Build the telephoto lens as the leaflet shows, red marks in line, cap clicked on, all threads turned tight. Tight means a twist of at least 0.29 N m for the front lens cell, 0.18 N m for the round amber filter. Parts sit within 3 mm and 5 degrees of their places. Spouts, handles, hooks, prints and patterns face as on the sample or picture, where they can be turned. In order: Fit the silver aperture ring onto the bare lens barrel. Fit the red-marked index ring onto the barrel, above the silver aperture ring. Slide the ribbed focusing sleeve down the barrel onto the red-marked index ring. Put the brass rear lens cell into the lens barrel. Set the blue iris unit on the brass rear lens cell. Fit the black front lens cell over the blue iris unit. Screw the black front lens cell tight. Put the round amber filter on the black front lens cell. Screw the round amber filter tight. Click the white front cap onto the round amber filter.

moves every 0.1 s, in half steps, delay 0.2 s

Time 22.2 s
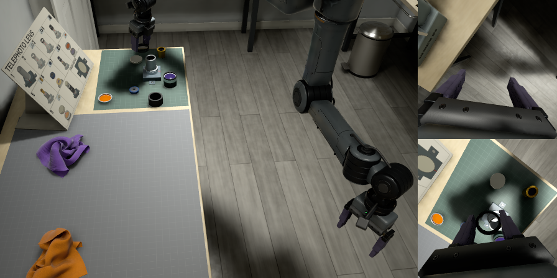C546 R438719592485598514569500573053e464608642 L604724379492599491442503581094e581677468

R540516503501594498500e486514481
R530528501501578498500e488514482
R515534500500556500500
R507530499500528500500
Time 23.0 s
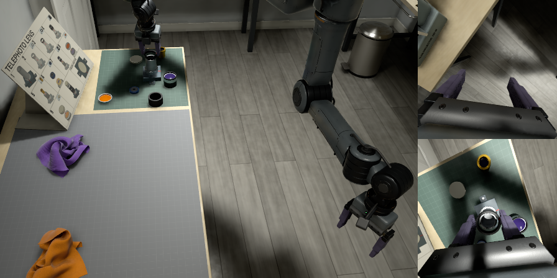C546 R448727592502598521600500490053e460614635 L604724379492599491442503581094e581677468

R499506497
R499512497499502502500
R500514500
R499514502500500500500
R500520500
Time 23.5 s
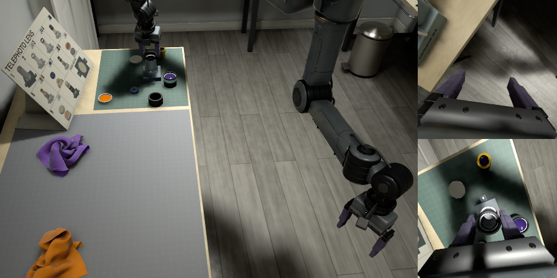C546 R447728592502598521599500490053e460615634 L604724379492599491442503581094e581677468

R500530500
R500540500
R500544500
R500536500
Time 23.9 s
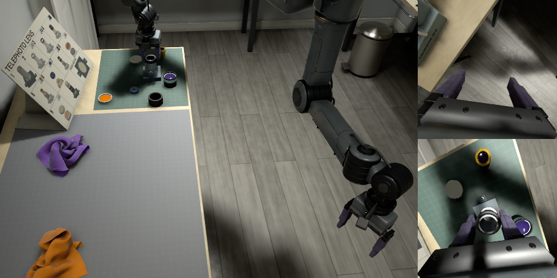C546 R447733592502598521599500490053e460617633 L604724379492599491442503581094e581677468

R500522500
R500510500
hold
hold
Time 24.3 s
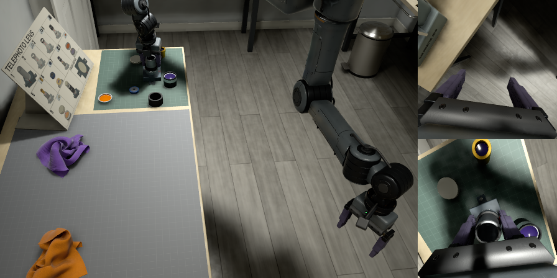C546 R447740592502598521599500490053e459622630 L604724379492599491442503581094e581677468

R500500500500500500518
hold
hold
hold
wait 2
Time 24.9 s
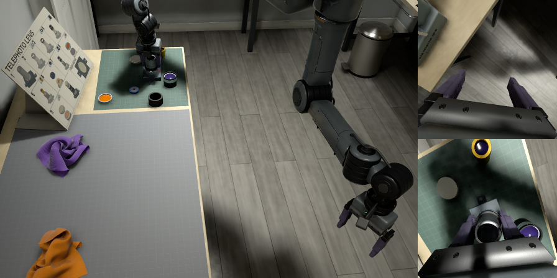C546 R447741592502598521599500490053e459622630 L604724379492599491442503581094e581677468

hold
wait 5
R500492494499490502500
R502484486497478503500
R503478465498460506500
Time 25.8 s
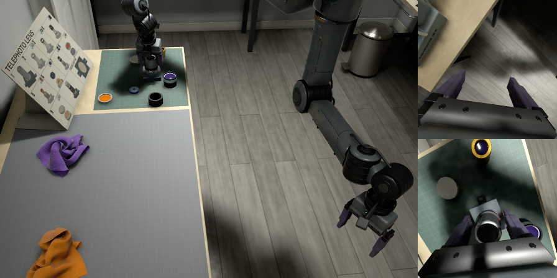C546 R447741592502598521599500490071e459622630 L604724379492599491442503581094e581677468

R506476442498442510500e488496487
R508480421499428513500e482502475
R509482413503418514503
R511486409507414516500
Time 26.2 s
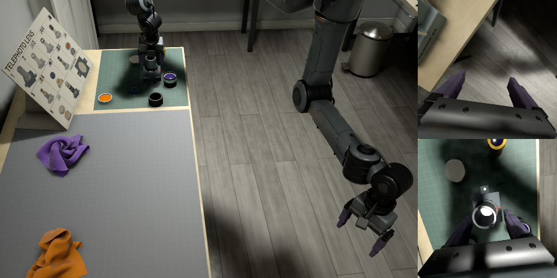C546 R448737584492598518598505520071e458620629 L604724379492599491442503581094e581677468

R510490407510416517500
R510498405516418519500e471528422
R511504409520420521500e472528409
R508516421521428522500
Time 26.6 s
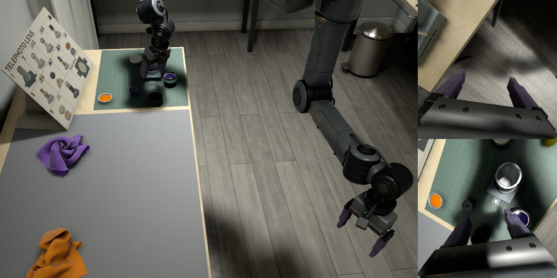C546 R450734567473596511571512569074e454624619 L604724379492599491442503581094e581677468

R508526438520440519500
R504524463516458515500
R500520485510474508500
R499512497505488504500
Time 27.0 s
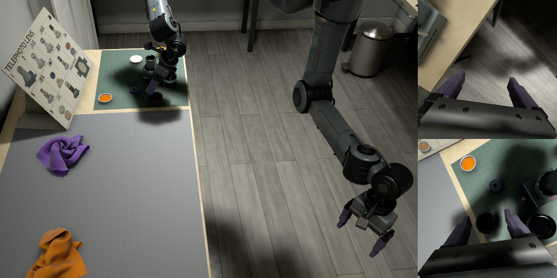C546 R453737547452588503514504599074e449631600 L604724379492599491442503581094e581678468

hold
hold
R500508500
R500520500
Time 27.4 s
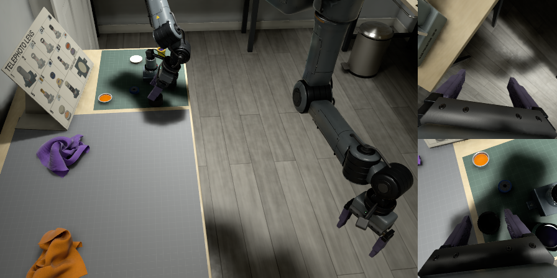C546 R453739545448585501501500600074e449631595 L604724379492599491442503581094e581678468

R500532500
R500540500498500499497
R500534500
R500522500
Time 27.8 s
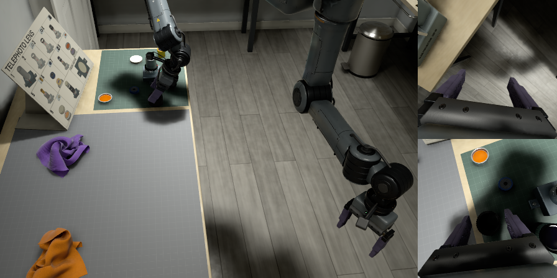C546 R453744545448585501502500600074e449632592 L604724379492599491442503581094e581678468

R502512501
R502506501
R500504500501500498497
R500502500
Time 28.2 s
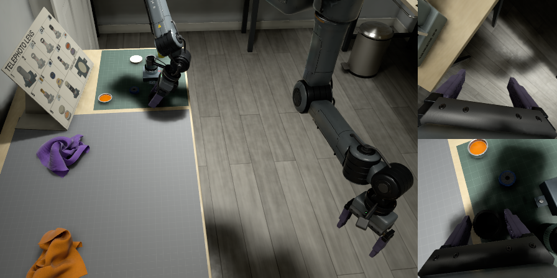C546 R453749545448586500502501600071e449634589 L604724379492599491442503581094e581678468

R500500500500500500497
hold
R500500500500500500497
hold
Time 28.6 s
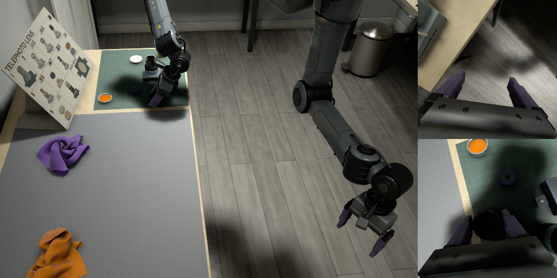C546 R453750545449586501502500600065e449634589 L604724379492599491442503581094e581678468

R500500500500500500497
hold
R500500500500500500497
hold
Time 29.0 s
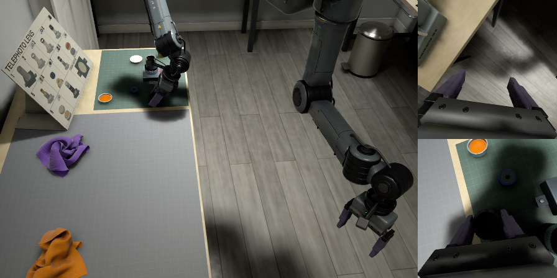C546 R453750545449586501502500600059e449634589 L604724379492599491442503581094e581678468

R500500500500500500497
hold
R502500501500500500497
hold
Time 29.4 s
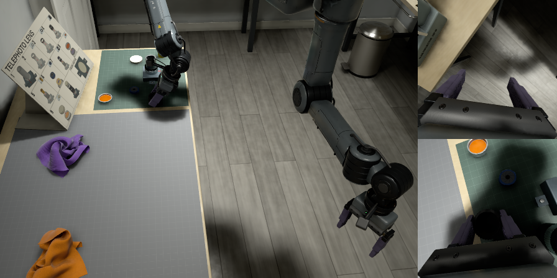C546 R453750545449586501502500600055e449634589 L604724379492599491442503581094e581678468

R500500500500500500497
hold
R500500500500500500497
R500498500
R499490502500504500497
R499478504500508500500
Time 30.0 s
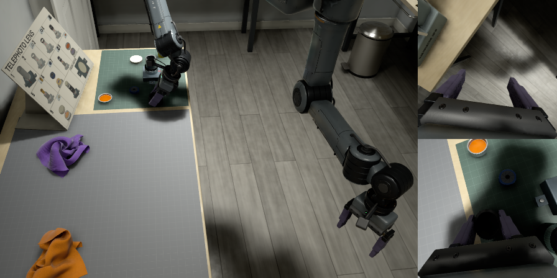C546 R453750545449586501502500600051e449634589 L604724379492599491442503581094e581678468

R498460514500512500497
R496440531500520500500e509498553
R490432552502526501497
R486432568502528501500
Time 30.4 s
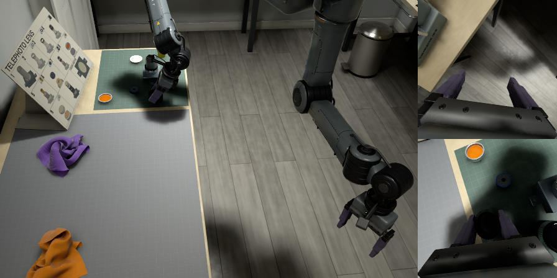C546 R453745546449586503507500600049e450634594 L604724379492599491442503581094e581678468

R485438580500528500497
R485446586499530502500
R485456591502530501497
R484462593502528501500
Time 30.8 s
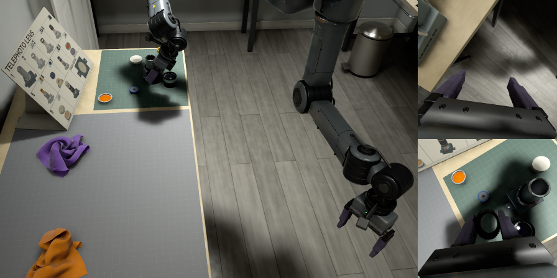C546 R450730560451586514527500596047e453632610 L604724379492599491442503581094e581678468

R483472595500528500497e517450565
R485484591500528500500
R488500566502522501500
R496520537500512500497
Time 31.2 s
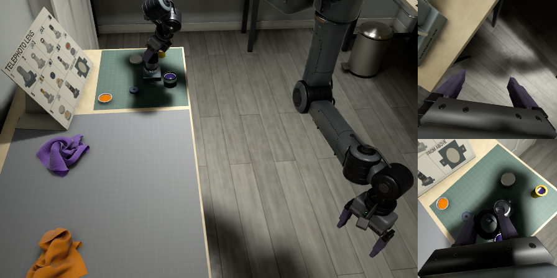C546 R447721581455586524548500588046e457624625 L604724379492599491442503581094e581678468

R498524514500506500500
R500516506
R500508500
R500504500500500500497
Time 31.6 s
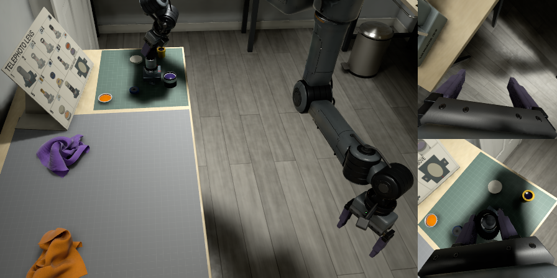C546 R445723591458586530558500582046e460620631 L604724379492599491442503581094e581677468

hold
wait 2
R499502497
R498506499
R500506500
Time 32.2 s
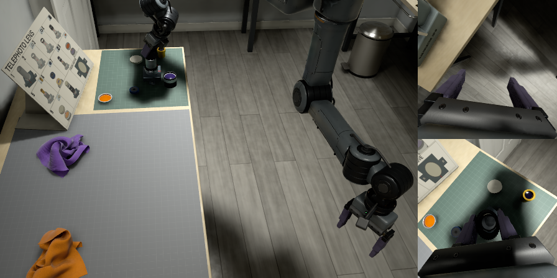C546 R445725591458586530558500581045e460621631 L604724379492599491442503581094e581677468

R500506500501500498509
hold
hold
R499500502
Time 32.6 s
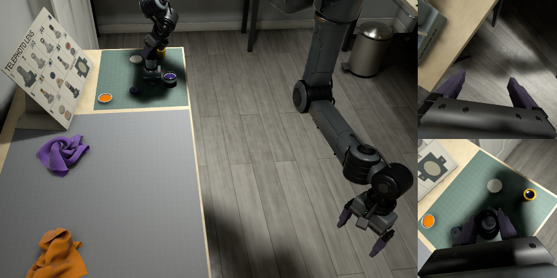C546 R445726591459586530558499581045e460622630 L604724379492599491442503581094e581677468

hold
hold
hold
R502502501
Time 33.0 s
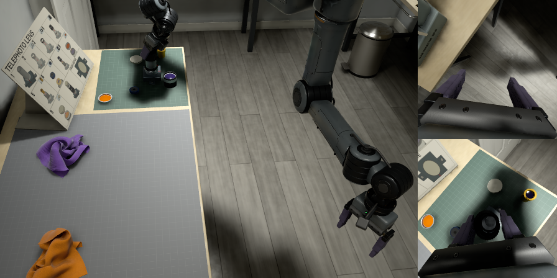C546 R445726591459586530558499581054e460621631 L604724379492599491442503581094e581677468

R502504501500500500497
hold
R500504500
hold
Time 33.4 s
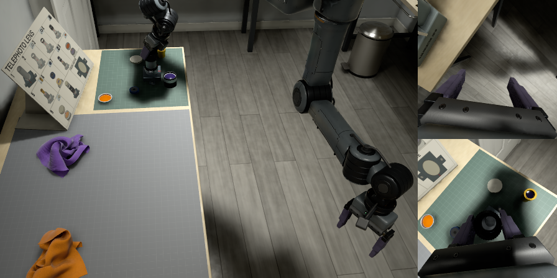C546 R445727591459586530558499581054e460622630 L604724379492599491442503581094e581677468

R500504500
hold
R500506500
R500508500
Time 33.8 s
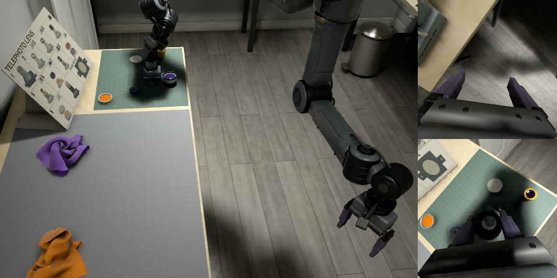C546 R445727591459586530558499581054e459622630 L604724379492599491442503581094e581677468

R500510500
R500510500
R500506500
hold
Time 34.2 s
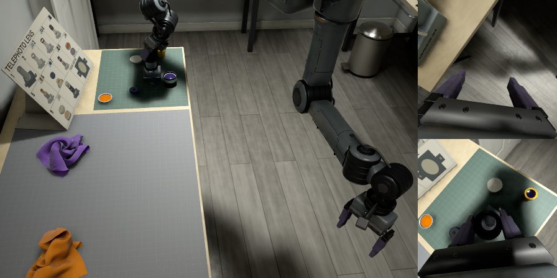C546 R445728591459586530558499581055e460622630 L604724379492599491442503581094e581677468

hold
R500500500500500500507
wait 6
R500504500495500496500
R499506502492500493500
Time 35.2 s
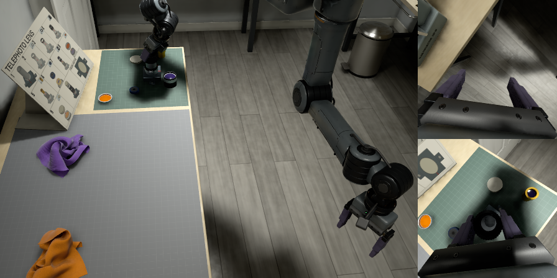C546 R445729591459586530558499581055e460622630 L604724379492599491442503581094e581677468

R499510502494498493500
R500516500497500497500
R502524501499500497500
R502526501
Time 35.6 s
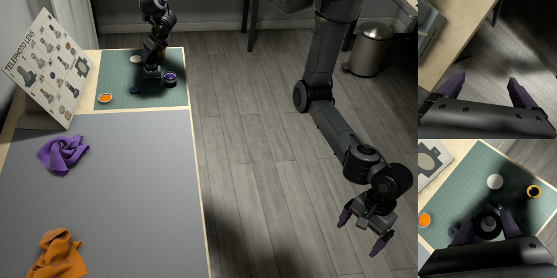C546 R445730591462589526558500582055e461620633 L604724379492599491442503581094e581677468

R502520501
R500516500
hold
hold
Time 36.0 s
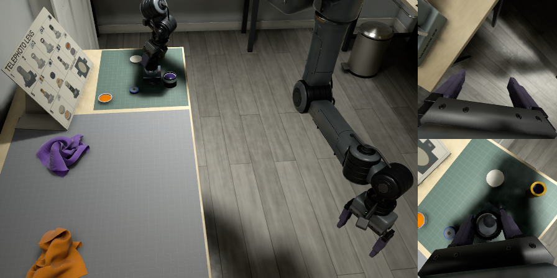C546 R445736591463589526558500582055e461622632 L604724379492599491442503581094e581677468

R502502501500500500518
hold
hold
hold
hold
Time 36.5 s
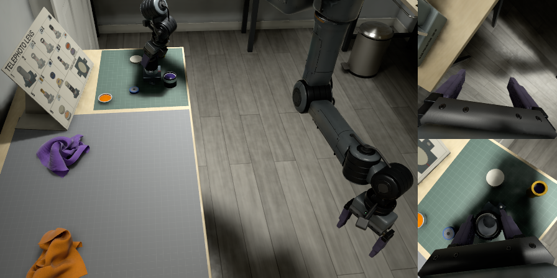C546 R445736591463589526558501582055e461622632 L604724379492599491442503581094e581677468

R498498499
hold
hold
hold
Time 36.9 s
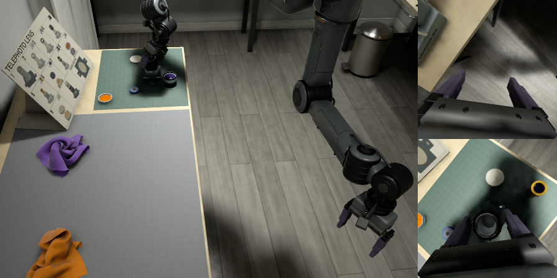C546 R445737591463589526558500582073e461622632 L604724379492599491442503581094e581677468

hold
R499488502
R501470503
R501444509501500503500
R501426518503498503500
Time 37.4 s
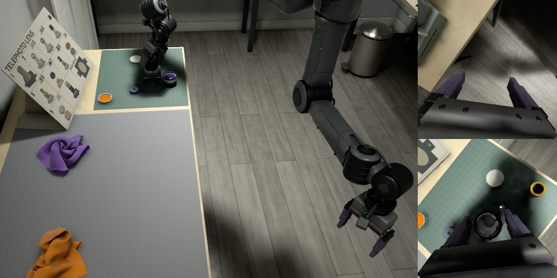C546 R445735591463589526558500582073e461622632 L604724379492599491442503581094e581677468

R507426542
R514440566502498501482
R520480584501498503500
R522520591503498503500
